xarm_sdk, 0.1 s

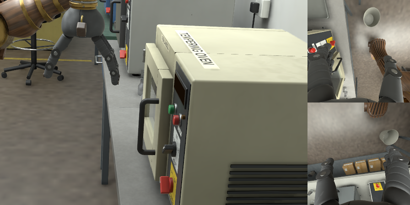R 434 -370 1349, 0 0 -100, 0 100 0, 126, tips 0 -75 145, 23 74 147, 0 74 147, -23 74 147. L 403 530 1386, 0 0 -100, 0 -100 0, 126, tips 0 76 145, 23 -74 147, 0 -74 147, -23 -74 147. Camera 1496 655 1718, -94 3 -34, 1 100 6
right.set_servo_cartesian([434.3, -369.7, 1349.2, 180.0, 0.0, -179.9])
right.set_gripper_position(850)
right.move_thumb(0.0, -75.3, 145.1)
right.move_index(23.0, 73.6, 146.7)
right.move_middle(0.0, 73.6, 146.7)
right.move_ring(-23.0, 73.6, 146.7)
left.set_servo_cartesian([403.4, 529.6, 1386.5, -179.9, 0.0, 0.0])
left.set_gripper_position(850)
left.move_thumb(0.0, 75.7, 144.9)
left.move_index(23.0, -74.1, 146.5)
left.move_middle(0.0, -74.1, 146.5)
left.move_ring(-23.0, -74.1, 146.5)

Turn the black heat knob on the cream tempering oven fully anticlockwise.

right.set_servo_cartesian([434.6, -369.7, 1368.8, 179.9, 0.0, -180.0])
left.set_servo_cartesian([403.7, 529.6, 1406.1, -180.0, 0.0, 0.0])
